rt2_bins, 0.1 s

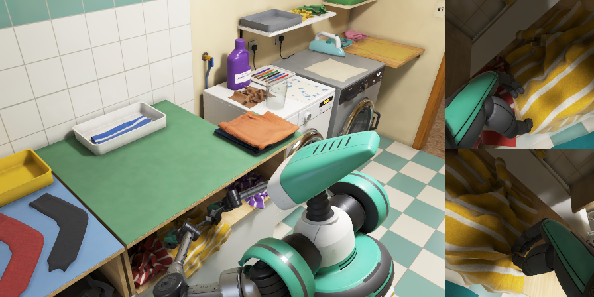R 656 -106 584, -1 -1 -100, 100 -1 -1, 0, tips 15 40 123, 24 54 125, 6 53 124, -10 43 56, -22 42 51. L 639 114 597, 0 -1 -100, -100 0 0, 48, tips 15 -15 124, 24 -78 126, 6 -78 125, -10 -40 66, -21 -39 60. Base. Camera -230 716 1791, 59 -58 -55, -70 -72 0

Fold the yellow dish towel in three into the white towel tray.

0 128 128 128 128 128 128 255 128 128 128 128 128 128 128 128 128 128 128 128 128 128 128 122 127 127 128 133 132 127 128 128 128 128 128 128 128 128 128 128 128 128 128 128 128 128 128 128
